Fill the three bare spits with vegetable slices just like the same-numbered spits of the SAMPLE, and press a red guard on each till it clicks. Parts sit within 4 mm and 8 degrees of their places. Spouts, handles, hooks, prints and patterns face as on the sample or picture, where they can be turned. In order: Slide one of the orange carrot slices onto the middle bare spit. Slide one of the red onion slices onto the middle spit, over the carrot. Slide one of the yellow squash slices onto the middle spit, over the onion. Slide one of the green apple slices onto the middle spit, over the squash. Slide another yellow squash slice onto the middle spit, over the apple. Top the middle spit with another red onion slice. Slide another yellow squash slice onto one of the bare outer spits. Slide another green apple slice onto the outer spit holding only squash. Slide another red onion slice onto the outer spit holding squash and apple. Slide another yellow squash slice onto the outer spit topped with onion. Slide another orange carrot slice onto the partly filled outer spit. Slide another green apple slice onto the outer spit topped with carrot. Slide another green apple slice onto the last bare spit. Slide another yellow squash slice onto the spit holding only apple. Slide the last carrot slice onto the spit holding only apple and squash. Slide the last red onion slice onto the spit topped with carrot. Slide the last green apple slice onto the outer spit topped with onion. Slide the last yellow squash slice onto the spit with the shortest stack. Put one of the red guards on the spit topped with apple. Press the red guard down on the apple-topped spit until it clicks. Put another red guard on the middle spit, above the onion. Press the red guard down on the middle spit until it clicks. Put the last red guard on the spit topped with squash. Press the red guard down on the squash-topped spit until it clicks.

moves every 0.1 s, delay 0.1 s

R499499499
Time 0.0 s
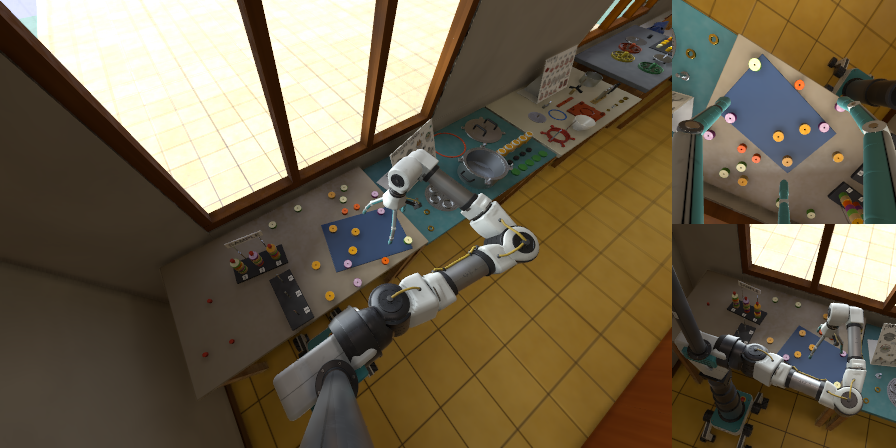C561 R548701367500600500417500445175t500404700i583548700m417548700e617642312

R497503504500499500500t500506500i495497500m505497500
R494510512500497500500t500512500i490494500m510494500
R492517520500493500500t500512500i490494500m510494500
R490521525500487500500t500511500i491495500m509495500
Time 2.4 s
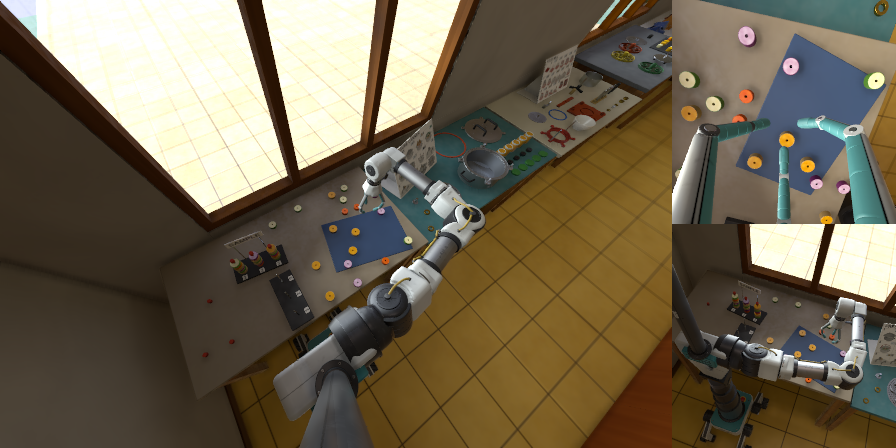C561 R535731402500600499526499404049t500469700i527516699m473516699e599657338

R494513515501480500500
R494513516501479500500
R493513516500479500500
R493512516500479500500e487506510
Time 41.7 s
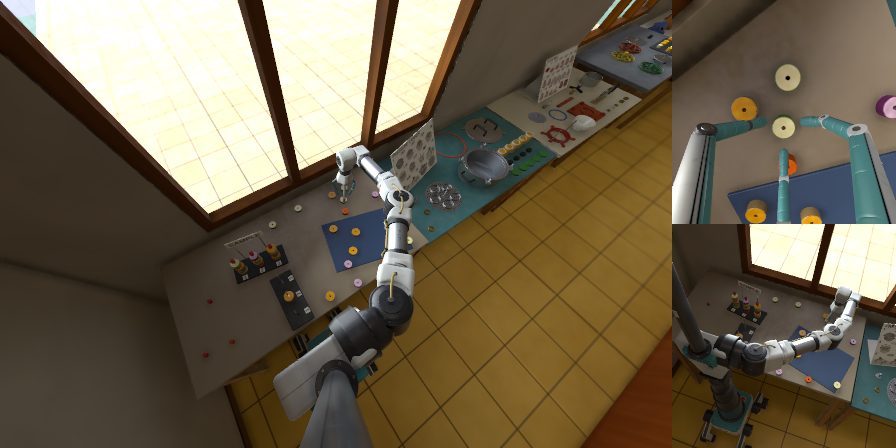C561 R507759439500600500587500450056t500466700i530517699m471517699e552669363

R500518497t500501501i500500501m501500501
R500511497t500503501i498499501m503499501
R500507498t500505500
Rt500506500i496498500m505497500
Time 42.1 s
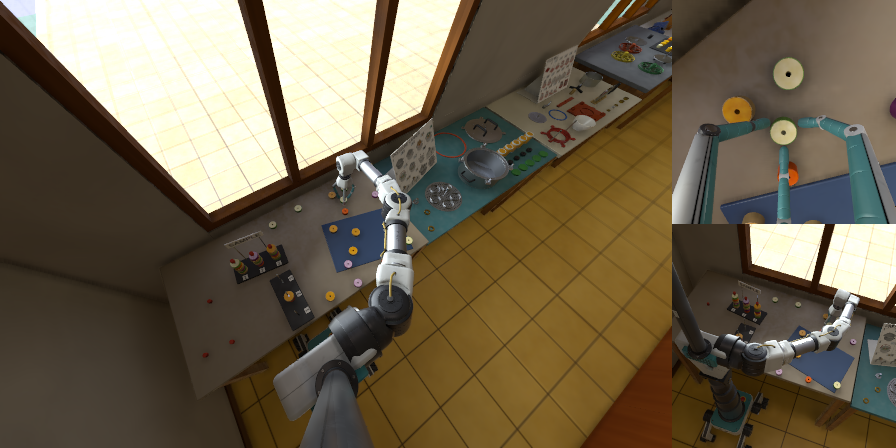C561 R507765438500600500587500450049t500469700i527515699m474515700e551672362

Ri496498500
Rt500504499i495497499m505497499
Rt500507497i490494497m510494496
Rt500511497i486492496m515491495
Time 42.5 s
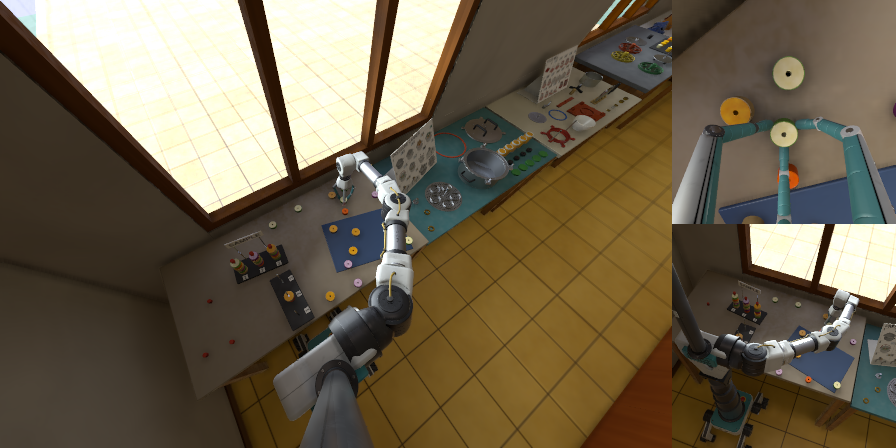C561 R507767438500600500587500450038t500475700i523513699m479513700e551673362

Rt500510497m513492495
Ri486492496
R500497497m513493496
hold
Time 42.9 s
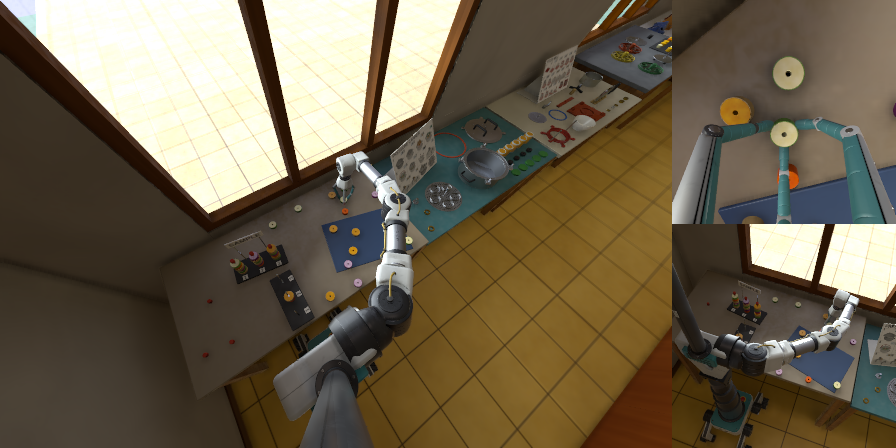C561 R507767438500600500587500450036t500476699i522513699m480512699e551673362

hold
hold
hold
R498486493
R495475486
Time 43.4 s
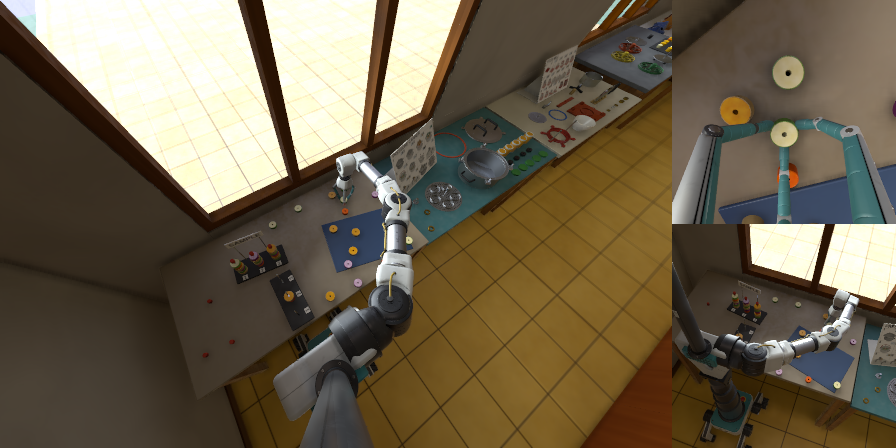C561 R508767438500600500587500450036t500476699i522513699m480512699e552673362

R488469471
R481473456e527486495
R475478445
R473481441
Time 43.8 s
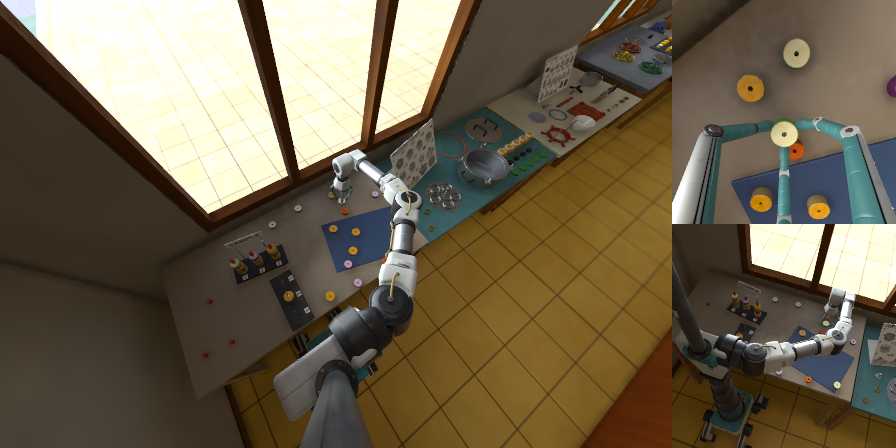C561 R503757428500600500587500450036t500476699i522513699m480512699e559668361

R473482440
R473482440
R473482440
R473483440
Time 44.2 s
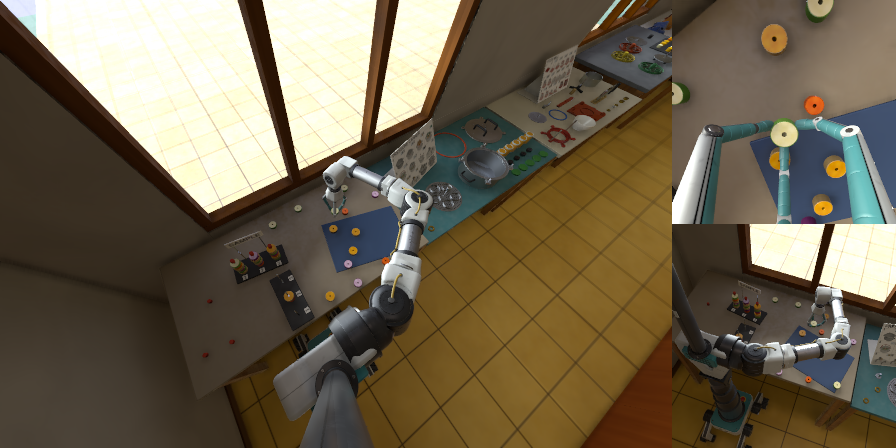C561 R493751408500600501587501450036t500476699i522513699m480512699e567665359

R474483441
R474484441
R473483441
R473483440
